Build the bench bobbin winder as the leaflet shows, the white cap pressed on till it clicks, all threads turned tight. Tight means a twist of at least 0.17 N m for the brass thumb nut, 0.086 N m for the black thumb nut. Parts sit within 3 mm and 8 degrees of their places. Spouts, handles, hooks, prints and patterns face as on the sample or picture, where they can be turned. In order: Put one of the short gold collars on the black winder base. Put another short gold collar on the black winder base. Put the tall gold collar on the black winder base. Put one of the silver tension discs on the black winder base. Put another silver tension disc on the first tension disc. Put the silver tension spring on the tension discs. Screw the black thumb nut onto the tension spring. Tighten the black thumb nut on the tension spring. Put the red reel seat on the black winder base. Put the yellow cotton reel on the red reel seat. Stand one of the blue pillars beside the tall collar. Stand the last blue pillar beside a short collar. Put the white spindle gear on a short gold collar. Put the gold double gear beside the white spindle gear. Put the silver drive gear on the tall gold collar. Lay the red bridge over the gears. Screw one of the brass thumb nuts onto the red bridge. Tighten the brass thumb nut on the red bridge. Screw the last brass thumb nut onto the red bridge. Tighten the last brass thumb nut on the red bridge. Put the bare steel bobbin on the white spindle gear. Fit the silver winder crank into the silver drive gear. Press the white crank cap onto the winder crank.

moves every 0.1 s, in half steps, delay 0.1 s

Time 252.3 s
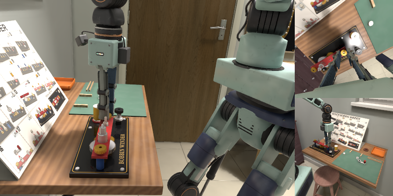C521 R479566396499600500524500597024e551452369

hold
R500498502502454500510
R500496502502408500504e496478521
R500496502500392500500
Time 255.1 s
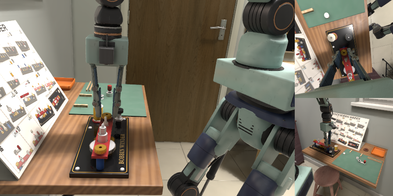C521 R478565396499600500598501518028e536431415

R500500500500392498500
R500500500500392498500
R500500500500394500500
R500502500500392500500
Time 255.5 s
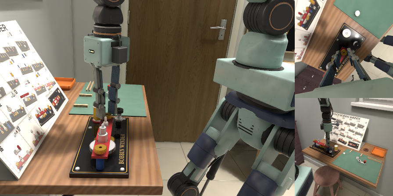C521 R478565396500600500554500584028e533432422

R500502500500392500500
R498502500498394500500
R500504502500400498500
R500502502500438498500e488510531
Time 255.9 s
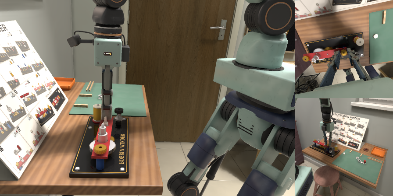C521 R478565396499600500476500597028e531433430

R500500498500478500500
hold
hold
R500502502498546500491
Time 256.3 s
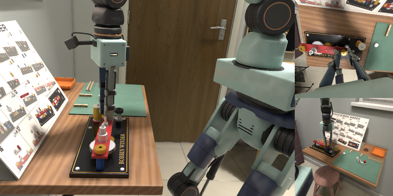C521 R478565396499600500459499591028e529434433

R500500502498592500500
R500500500500608500500
R500500500502608500500
R500500500502608500500
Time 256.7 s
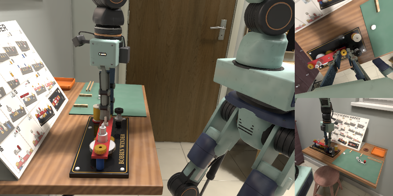C521 R479566396500600499521501598023e531433429

R500500502502610500500
R500500502500608500500
R500500502500608500500
R500500502502608500500
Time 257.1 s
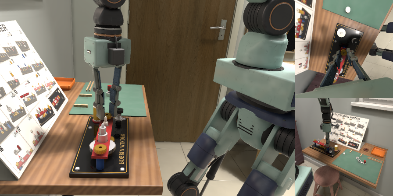C521 R479566396500600499586501551023e533432422

R500500502502608500500
R500500502502608500500
R500500502502606500500
R500500502502606500500
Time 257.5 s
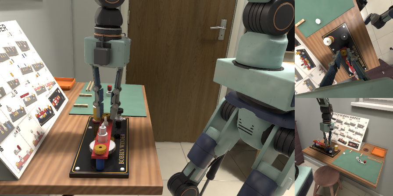C521 R479566395499600499596500472023e536431415

R500500502502608500500
R500500502500608500500e512504459
R502500502500608500500
R502500500502608500500
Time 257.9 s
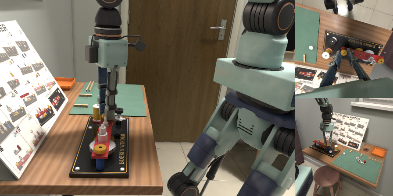C521 R478566396499600499545499411023e538432407

R500500500502608500500
R500500500502606500500
R500500500500606500500
R500500500500608500500
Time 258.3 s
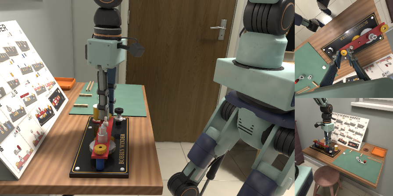C521 R479566396500600500465500406023e541434400

R500500500500602500500
R500500500500578500500
R500500500502552500500
R500500500502538500500
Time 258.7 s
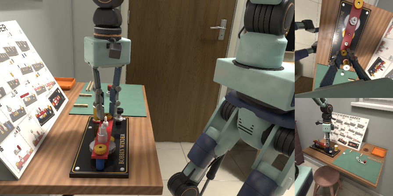C521 R479566396500600499415499447023e543436393

R500500500500534500500
R500500500500534500500
R500500500500542500500
R500500500500566500500
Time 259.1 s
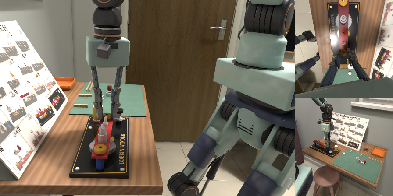C521 R479566396500600500404500473023e544437390

R500500500500592500500
R500500500502604500500e514524456
R500500500502608500500
R500500500502608502500
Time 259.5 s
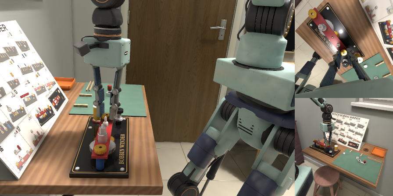C521 R479566396500600500408500540023e546440384

R500500500500608502500
R500500502500608500500
R500500502502608500500
R500502502502608500500
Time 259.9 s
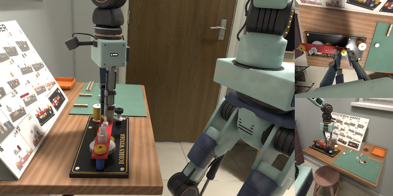C521 R479566396500600499467501594023e548445376

R500502502502602500500e511534463
R500502502502562500500
R500500502502522500500
hold
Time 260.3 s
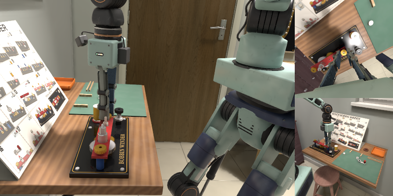C521 R479566396500600500525500597023e550451370

hold
R498500502500454500510
R498498502500408500505
R500496502500392500500
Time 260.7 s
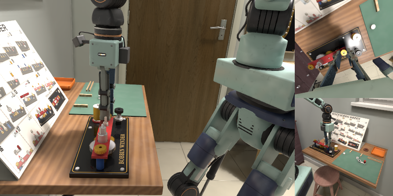C521 R479566396500600500502500600026e550450371

R502496498500392500500
R500498498500392500500
R498498498500390500500e492476532
R500498500500392500500
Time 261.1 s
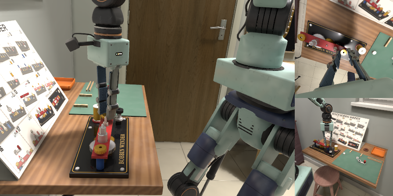C521 R479566396500600500428500570028e548443379

R502498500500392500500
R500500500500392500500
R500500500500394498500
R500500500500394498500
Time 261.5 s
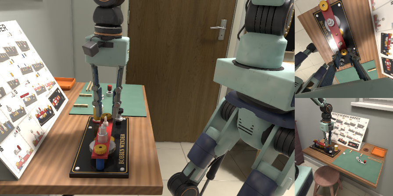C521 R479565396499600500400499495028e546438386

R500500500498394500500
R500500500498392500500
R500498500500392500500e491490528
R500498498500392500500
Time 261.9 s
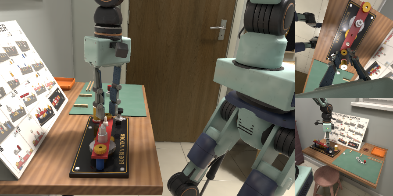C521 R479565396499600500436499423028e543435395

R502500498500394500500
R500500502500392500500
R500500502500392500500
R500500500500392500500
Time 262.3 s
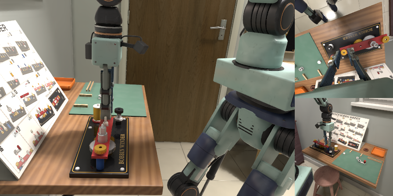C521 R479565396499600500512500401028e541432402

R500500500500394500500
R500500500500392498500
R500500500500392498500
R500500500500392500500
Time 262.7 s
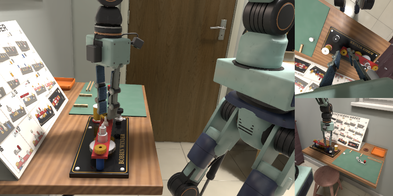C521 R479565396500600500580500440028e538431410

R500500500500392500500
R500500500500392500500
R500500500500394500500
R502500500500392500500
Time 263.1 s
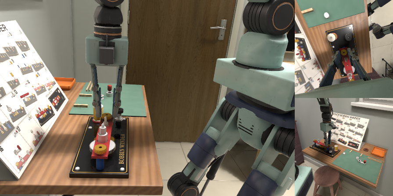C521 R478565396499600500598501518028e535431417

R500502502500392500500
R500502502500392500500e489504527
R500502500500392500500
R500502498500392500500
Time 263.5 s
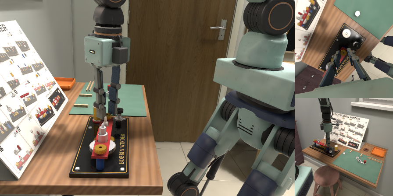C521 R479565396499600500554500584028e533432424

R500502500500392498500
R500504500500394498500
R500504500500400500500
R498502500498438500500
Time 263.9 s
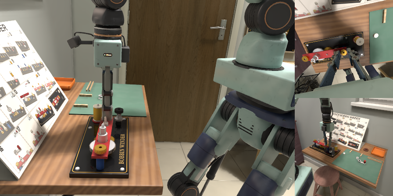C521 R479566396500600500477500597028e530434431

R500500500498478500500
hold
hold
R500500500500546500490
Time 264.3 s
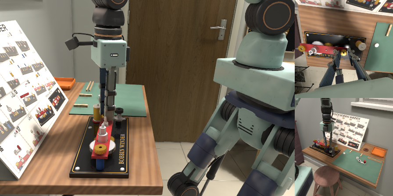C521 R478566396499600499459500591028e529434434

R500500500500592500500
R500500500502608500500
R500500500502608500500
R500500500500608500500
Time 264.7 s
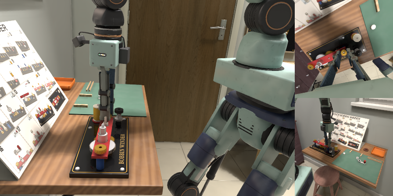C521 R479566396500600500522500598024e531433429

R500500500500608500500
R500500500502606500500
R500500500502608500500
R500500500500606500500
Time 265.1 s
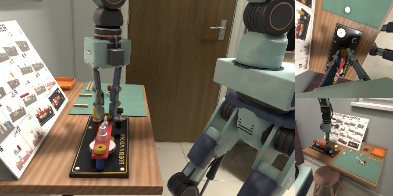C521 R479566396500600500586500551024e533432422

R502500500500608500500
R502500500502608500500
R502500500502610500500
R500500500500608500500
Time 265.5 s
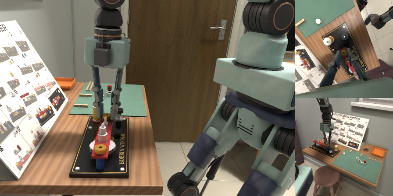C521 R479566396500600500596500472024e535431415

R500500500500608500500
R500500500502608500500
R500500500502608500500
R500500500500608500500
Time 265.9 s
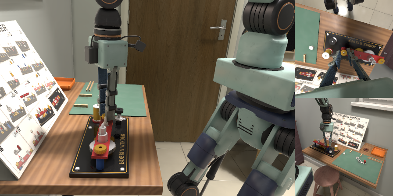C521 R479566396500600500545500411024e538432408

R500500500500608502500
R500500500500608502500e516508458
R500500500500606500500
R500500500502608500500
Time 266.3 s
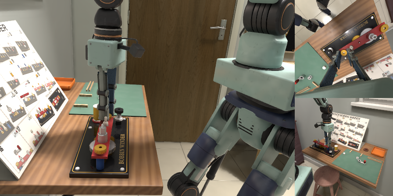C521 R479566396499600500466499406024e541433400

R500500500502608500500
R500500500500608500500
R500500500500608500500
R500500500502606500500
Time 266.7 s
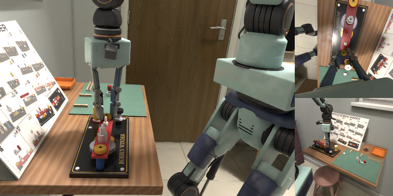C521 R479566396500600499408500461024e543436392

R500500500502608500500
R500500500500610502500
R500500500500608502500
R500500500502606500500
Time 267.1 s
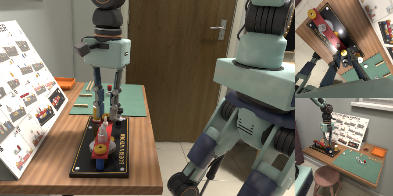C521 R479566396500600499409500541024e546440385

R500500500502606500500e514530456
R500500502500608500500
R500502502500610502500
R500500500500500500500
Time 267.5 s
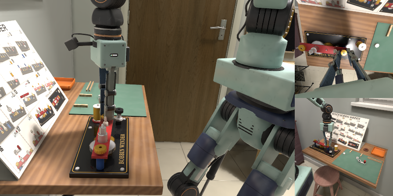C521 R479566396500600499467501594025e548445377

hold
hold
hold
hold
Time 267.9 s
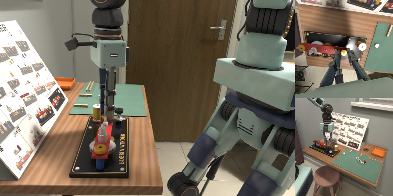C521 R479566396500600500457500590024e548445377

R500500500500502500490
R500500500500512500500
R500500500500522500500
R500500500500526500500
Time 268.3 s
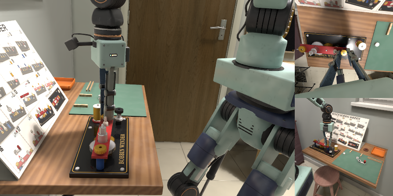C521 R479566396500600500462500592023e548445377

R500500500500524500500
R500500500500516500500
hold
hold
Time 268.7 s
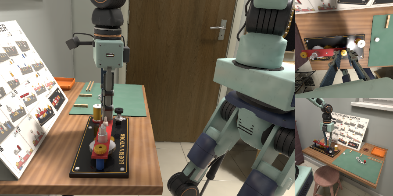C521 R479566396500600499475501597024e548446375

R500500500500512500500
R500500500500524500500
R500500500500528500500
R500500500500524500500
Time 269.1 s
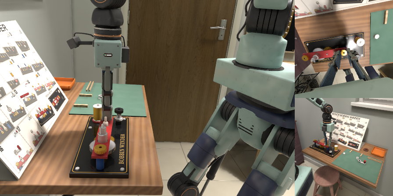C521 R479566396500600499485501599024e549447375

hold
R500500500500504500500
hold
hold
R500500500500512500500
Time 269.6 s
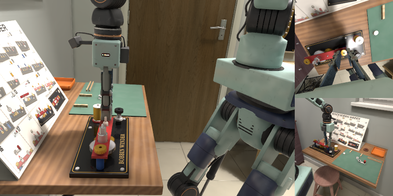C521 R479566396500600499494501600024e549448374

R500500500500524500500
R500500500500526500500
R500500500500522500500
R500500500500514500500e504508489
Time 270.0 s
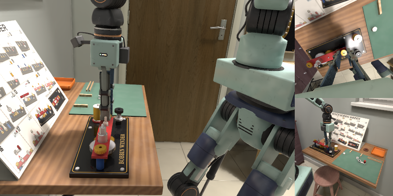C521 R479566396500600499507501600023e549449373

hold
hold
hold
R500498500502458500510
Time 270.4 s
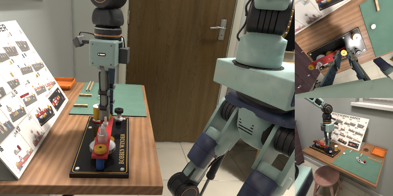C521 R479566396500600499513501599023e550450372

R500496502502416500505
R500496502500400500500
R500496500500398500500
R500496498500398500500
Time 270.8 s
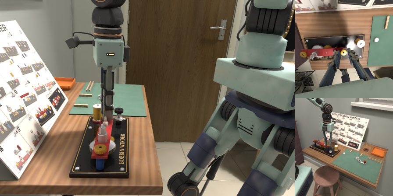C521 R479566396500600500464500593028e548446376

R500496500500400500500
R500498500500400500500
R500500500500398500500
R500500500500400500500e492484530
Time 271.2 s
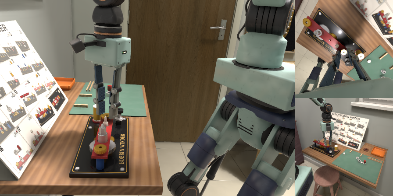C521 R479565396500600500409500542028e547440384

R500500500500398500500
R500500500500400498500
R500500500500400498500
R500500500500400500500
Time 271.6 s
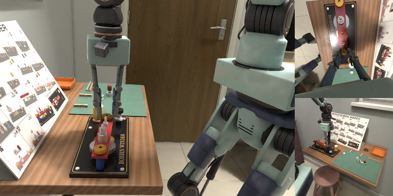C521 R479565396500600500406500467028e544436391

R502500500500400500500
R500500500500400500500
R500500500500400498500
R500500500500400498500
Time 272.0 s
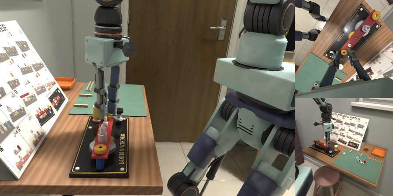C521 R479565396499600500455500411028e542433398

R500502500498398500500
R500504500500402500500
R500504500500400500500e490498522
R500504500500400500500
